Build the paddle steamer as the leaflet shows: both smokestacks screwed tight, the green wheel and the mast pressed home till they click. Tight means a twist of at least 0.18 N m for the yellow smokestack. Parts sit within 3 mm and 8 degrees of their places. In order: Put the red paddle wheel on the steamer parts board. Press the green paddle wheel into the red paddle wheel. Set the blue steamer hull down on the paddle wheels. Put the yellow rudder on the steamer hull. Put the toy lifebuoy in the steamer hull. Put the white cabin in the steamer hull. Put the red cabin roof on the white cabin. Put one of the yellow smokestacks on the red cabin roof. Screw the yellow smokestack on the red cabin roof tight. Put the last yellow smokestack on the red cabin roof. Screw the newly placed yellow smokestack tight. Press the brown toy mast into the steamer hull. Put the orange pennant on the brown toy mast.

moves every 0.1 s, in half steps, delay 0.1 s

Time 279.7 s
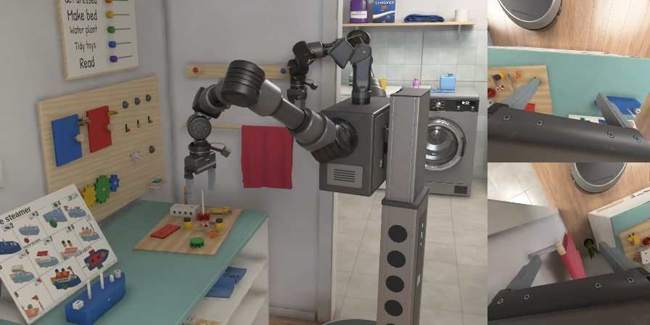C515 R556605835500600500454500411110e618528833 L464631648500600500454500411110e498539601

hold
B500500501
B500500504
B500500508
B500500513
B500500515
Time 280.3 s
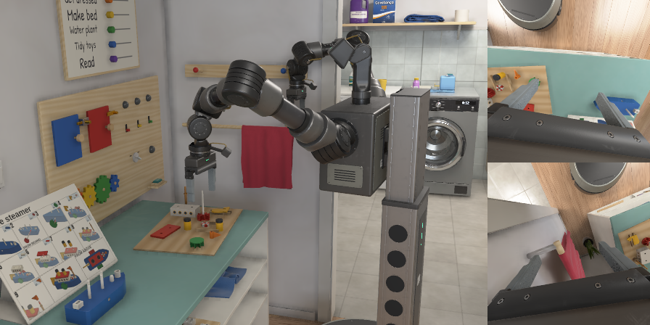C515 R554605835500600500454500411110e617528833 L464630647500600500454500411110e499539600

B500500516
B500500516
B500500515
B500500513
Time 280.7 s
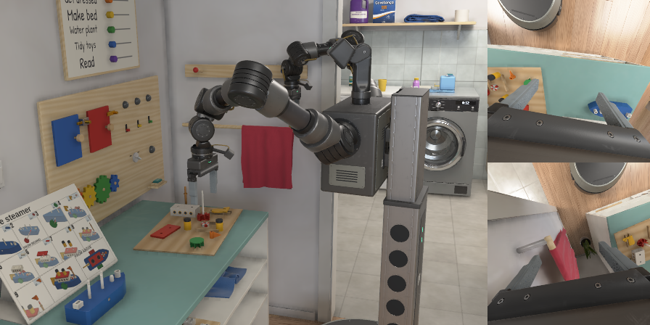C515 R548605832500600500458500409110e611528834 L467631640500600500458500409110e504539595

B500500509
hold
hold
hold
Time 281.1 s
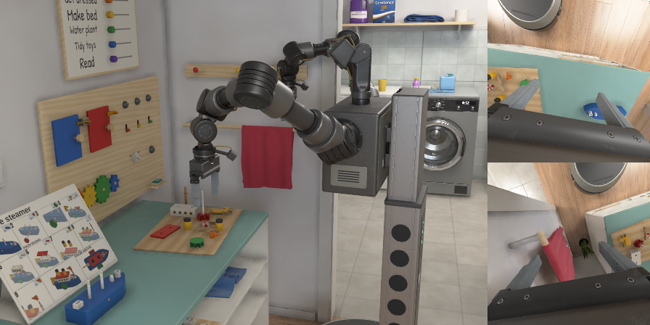C515 R545605830500600500461500408110e607528834 L468631636500600500461500408110e507539592

hold
hold
hold
hold
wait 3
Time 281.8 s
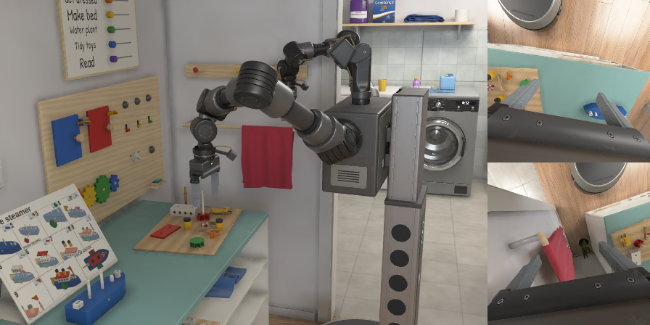C515 R545605830500600500461500408110e607528834 L468631637500600500461500408110e506539592

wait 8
B498500502
B488500512
B472499527
L506498494 B458498542
R508492490 B450498549
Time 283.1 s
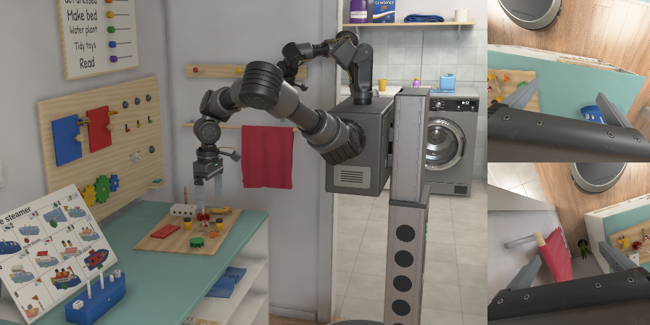C515 R544606827501600499464500407110e607528832 L474631631501600500464500407110e515539587

L508496493 B450498548
B457498541
B472499528
R495506507 L493502507 B488500511
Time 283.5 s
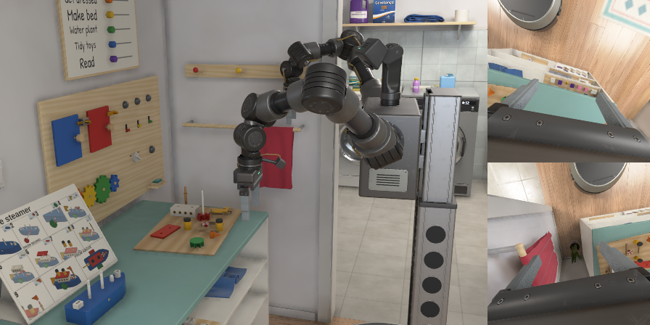C515 R547604809500600500477500403110e607528823 L505630605500600500477500403110e550539568

B498500507
L493502505 B501500515
R498500500 B501500529
L503500495 B500500540
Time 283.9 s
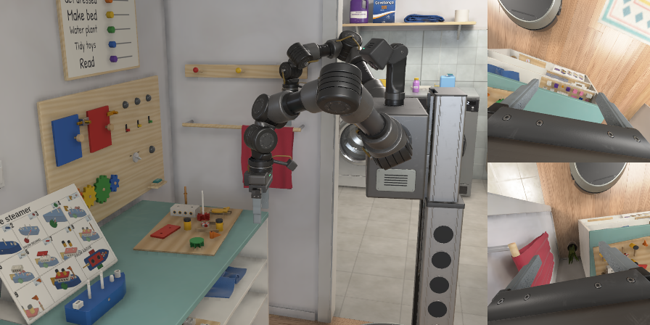C515 R545605807500600500480500402110e606528822 L510631601500600500480500402110e556539565

B500500549
R499498498 B500500558
L500500500 B500500566
B500500572
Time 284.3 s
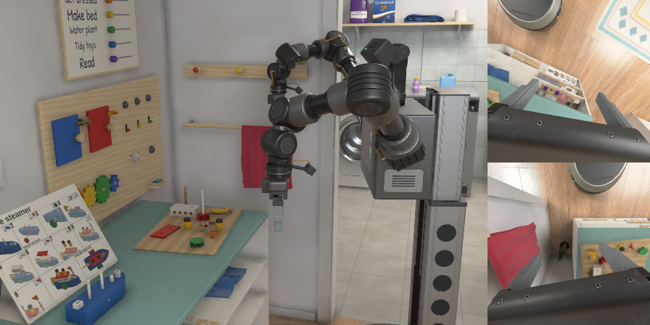C515 R530605793500600500494500400110e588528817 L523631584500600500494500400110e574539556

R501500498 B500500578
B500500581
L503500499 B500500583
R500500500 B500500586
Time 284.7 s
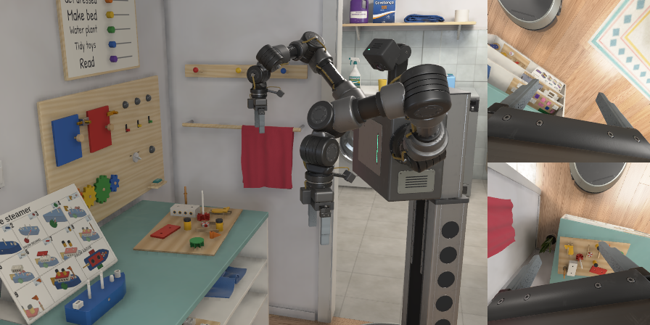C515 R510605768500600500515500401110e561528804 L548631563500600500515500401110e604539545

B500500585
B500500582
B500500578
B500500576
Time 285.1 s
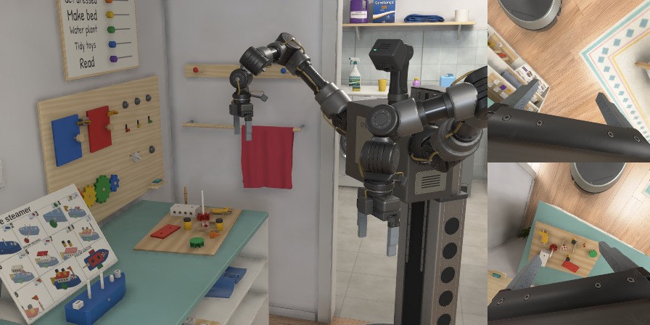C515 R495605736500600500538500408110e536528783 L580631546500600500538500408110e639539542

B500500568
B500500560
R500500503 L498498501 B500500552
B500500543
